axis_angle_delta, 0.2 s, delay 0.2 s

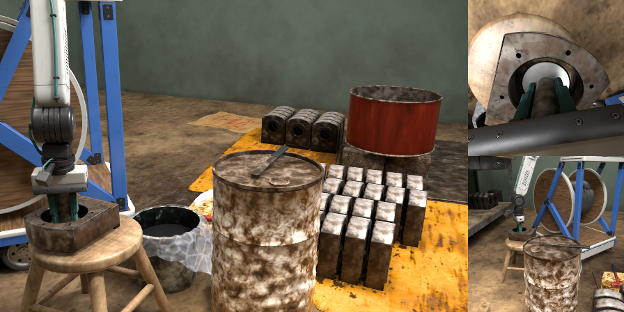R 112 -627 329, 0 1 -100, -98 20 0, 30. Camera 68 -1653 807, 39 86 -32, 91 -41 2

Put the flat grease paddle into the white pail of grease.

position: 0.0 0.0 0.6; rotation: -0.88 -0.48 0.03 0.1; gripper: 4.4
